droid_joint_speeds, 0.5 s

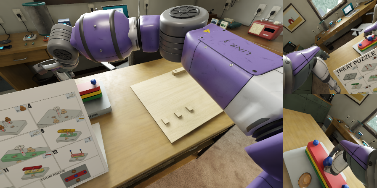R joints 127 15 -99 78 71 -55 46, 630 56 118, -1 0 -100, 90 44 -1, 15, tips 17 26 124, 19 68 126, 6 45 63, -10 43 56. L joints 141 82 -68 105 89 -95 23, 453 398 347, 0 0 -100, -100 0 0, 96, tips 15 12 123, 21 -106 124, 4 -106 125, -13 -107 122. Torso joints 359. Base. Head -27 45. Camera 179 -37 440, 62 -32 -71, -46 -89 0

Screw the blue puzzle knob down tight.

[0.03, -0.18, -0.08, -0.04, -0.23, -0.39, 0.86, 1.00, 0.002, 0.000, -0.002, 0.000, 0.000, 0.000, 0.000, 0.000, 0.000, 0.000, 0.000, 0.000, -0.02, 0.01, -0.01, 0.01, 0.00, 0.02, 0.00, 0.00, 0.000, 0.000, 0.000, 0.000, 0.000, 0.000, 0.000, 0.000, 0.000, 0.000, 0.000, 0.000, 0.007, 0.000, 0.000, 0.000, 0.00, 0.00]
